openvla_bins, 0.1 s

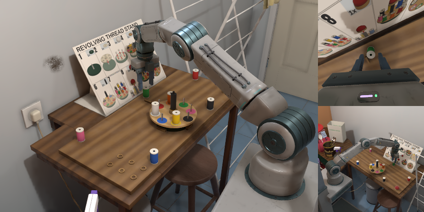R -55 -95 1468, 1 84 54, 83 -31 47, 42. Camera 1580, 0 -84 -54

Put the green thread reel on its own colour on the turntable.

128 132 131 128 128 128 98
